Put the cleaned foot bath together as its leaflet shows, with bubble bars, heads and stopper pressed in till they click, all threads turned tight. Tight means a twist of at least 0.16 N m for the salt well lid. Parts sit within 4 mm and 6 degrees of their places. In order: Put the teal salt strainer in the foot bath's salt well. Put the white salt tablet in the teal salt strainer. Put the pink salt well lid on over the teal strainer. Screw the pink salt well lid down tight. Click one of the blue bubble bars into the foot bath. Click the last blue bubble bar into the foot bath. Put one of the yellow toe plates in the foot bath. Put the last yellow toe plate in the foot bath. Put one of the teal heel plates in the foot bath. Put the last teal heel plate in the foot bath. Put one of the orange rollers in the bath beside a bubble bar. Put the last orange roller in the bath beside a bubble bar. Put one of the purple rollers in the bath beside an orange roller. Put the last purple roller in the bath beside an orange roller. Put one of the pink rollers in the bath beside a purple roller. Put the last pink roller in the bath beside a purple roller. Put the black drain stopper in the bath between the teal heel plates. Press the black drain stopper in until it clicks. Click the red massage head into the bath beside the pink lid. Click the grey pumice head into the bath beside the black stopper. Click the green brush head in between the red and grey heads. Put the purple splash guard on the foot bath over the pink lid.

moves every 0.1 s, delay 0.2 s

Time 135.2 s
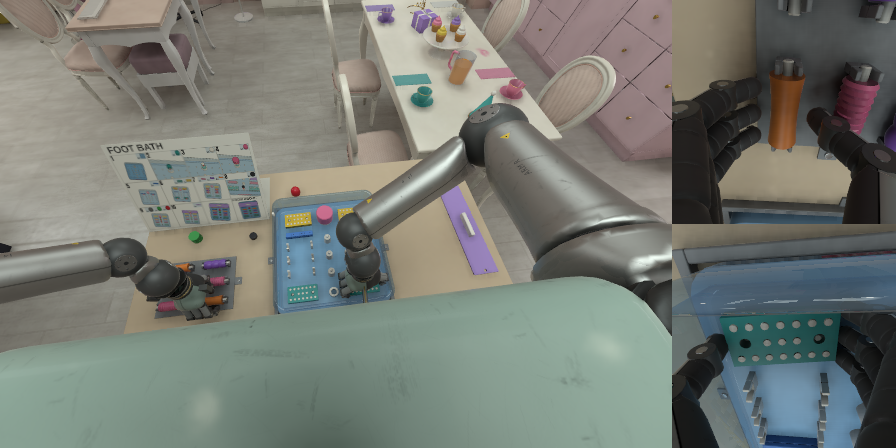C562 R521682298511599502401511488089t500445645i523551647m500551647r477551647e565572330 L407686287501600500488500599036t500528645i523474647m500474647r477474647e360563257

Rt500501500i500501500m500501500r500501500
Rt500499500i500502500m500502500r500502500 Lt500498500i500502500m500502500r500502500
Ri500503500m500503500r500503500 Lt500494500i500505500m500505500r500505500
Rt500499500i500502500m500502500r500502500 Lt500491500i500508500m500509500r500508500
Lt500495500i500505500m500505500
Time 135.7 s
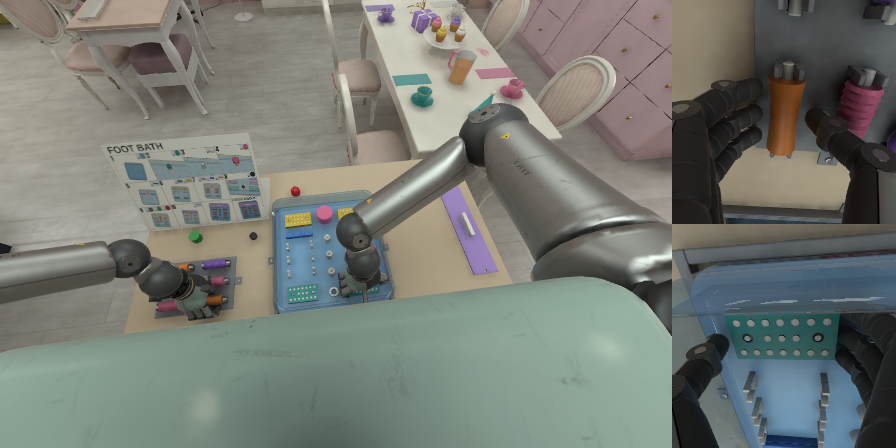C562 R521682298511599502401511488090t500444645i523553647m500552647r477552647e565572330 L407687288500600500487500599034t500527645i523475647m500475647r477475647e360563258

Lt500495500i500505500m500505500r500505500
Lt500497498i500501499m500502499r500501499
Lt500492497i500503499m500503499r500502499
Lt500488496i500505498m500505498r500504498
L501498499m500506498r500505498
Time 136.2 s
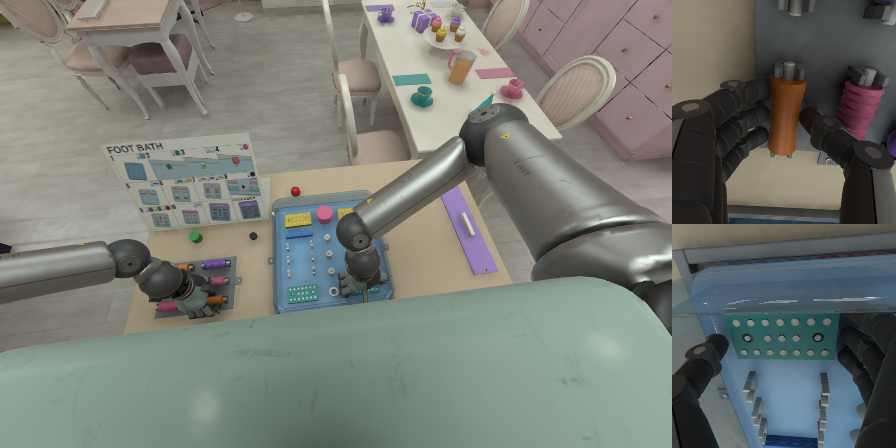C562 R521682298511599502401511488093t500444645i523554647m500554647r477554647e565572330 L407687287500600500487500599023t500522646i523481647m500481647r477481647e360563258

R501495499 L501492499t500489496i500506498r500506498
R500489499 L501486499
R500483499 L501481499
R501478500t500503500i500499500m500499500r500499500 L501477500
R505469503t500507500i500495500m500495500r500495500 L502477501
